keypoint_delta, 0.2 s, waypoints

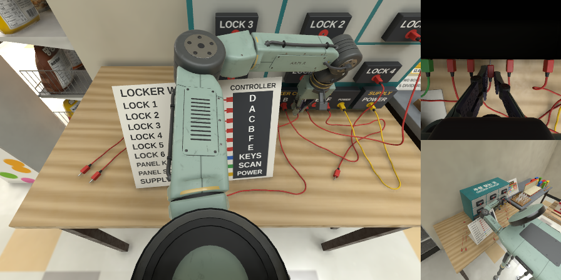R 320 494 513, 0 97 25, 100 0 0, 12. Base. Head 0 53. Camera 562, 0 80 60, 100 0 0

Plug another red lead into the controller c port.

R500501507512500502488500502 B500500500
